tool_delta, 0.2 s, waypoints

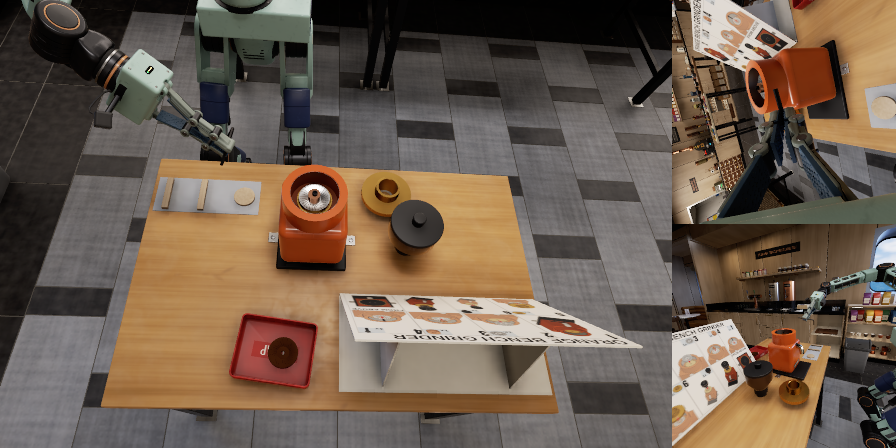R -157 605 465, 79 55 -26, -57 82 -2, 4. Base. Camera 850, 7 89 46, 100 -8 0

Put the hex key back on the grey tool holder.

R494518500492489485496 B500500500
